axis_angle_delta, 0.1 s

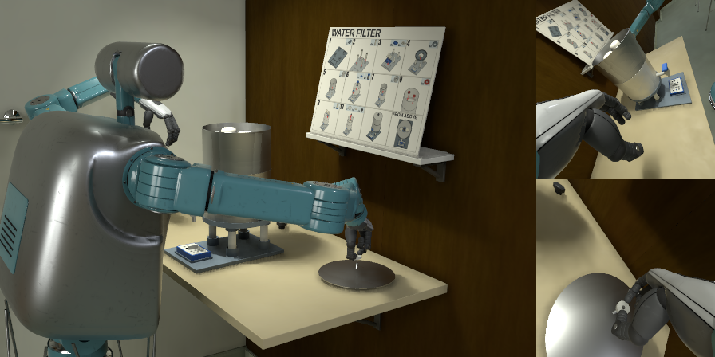R 685 -129 49, 0 0 -100, 93 36 0, 9, tips 18 30 107, 18 62 108, 6 45 65. L 409 479 288, 0 0 -100, -64 76 0, 47, tips 16 -16 124, 24 -78 125, 6 -78 125. Base. Camera -333 -1284 618, 53 82 -23, 84 -54 1

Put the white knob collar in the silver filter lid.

right position: 0.1 0.1 -1.1; gripper: 0.0; thumb: 0.0 0.3 -0.1; index: 0.1 -0.4 -0.2; middle: 0.0 0.0 0.0
left position: 0.0 0.0 0.0; gripper: 4.7; thumb: 0.0 0.0 0.0; index: 0.0 0.0 0.0; middle: 0.0 0.0 0.0
base: 0.0 0.0 0.0
